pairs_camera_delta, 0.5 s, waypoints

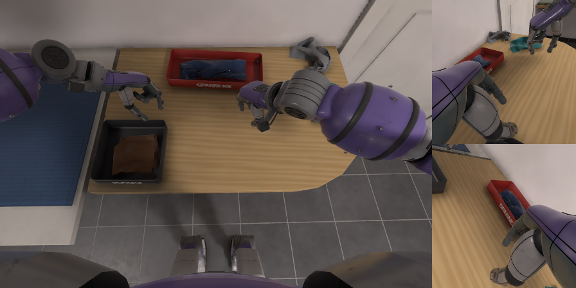R 89 -80 586, 0 41 91, -52 -78 35, 25, tips 15 19 125, 15 75 125, 7 44 75, -10 40 66. L -168 -88 557, 32 67 67, -71 64 -29, 20, tips 15 -22 125, 15 -71 125, 6 -43 74, -10 -40 66. Base. Head 0 66. Camera 639, 0 -41 -91

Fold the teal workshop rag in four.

R: position x=+1 y=+0 z=+0 rotation rx=+0.0 ry=-0.1 rz=+0.0 thumb thumb_x=+0 thumb_y=-1 thumb_z=+0 index index_x=+0 index_y=+0 index_z=+1 middle middle_x=+0 middle_y=+0 middle_z=+0 ring ring_x=+0 ring_y=+0 ring_z=+0 | L: position x=+1 y=+0 z=+0 rotation rx=+0.0 ry=-0.1 rz=+0.1 thumb thumb_x=+0 thumb_y=+0 thumb_z=+0 index index_x=+0 index_y=+0 index_z=+0 middle middle_x=+0 middle_y=+0 middle_z=+0 ring ring_x=+0 ring_y=+0 ring_z=-1 | base forward=+8 left=-56 turn_left=-0.1 | head pan=+0.0 tilt=-0.1
